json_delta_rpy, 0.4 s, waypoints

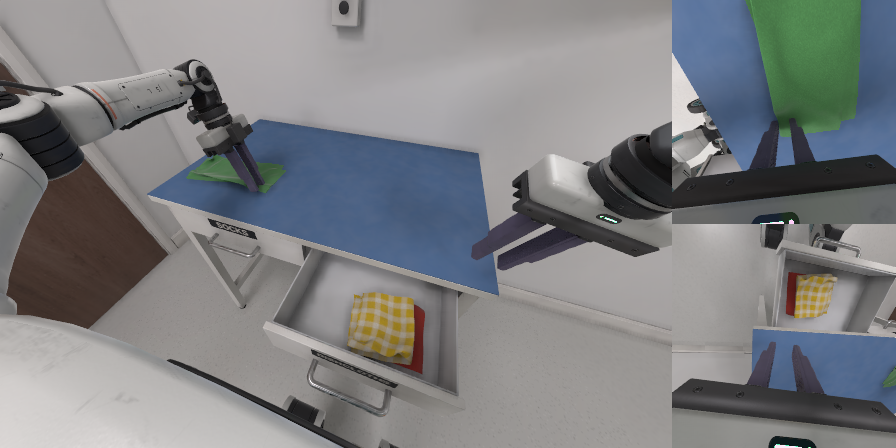R 429 -128 866, 21 20 -96, -1 98 21, 31. L 562 416 777, 1 -31 -95, 100 1 0, 21. Base. Head 20 46. Camera 145 27 1155, 66 24 -72, 34 -94 0

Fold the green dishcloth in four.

{"right": {"position": {"x": 0.2, "y": 0.2, "z": 0.0}}, "left": {"position": {"x": 4.2, "y": 0.2, "z": -2.9}, "rotation": {"roll": -0.2, "pitch": 0.3, "yaw": 0.0}, "grip": 0.11}, "base": {"forward": -0.3, "left": 0.0, "turn_left": 0.0}, "head": {"pan": -0.1, "tilt": 0.0}}
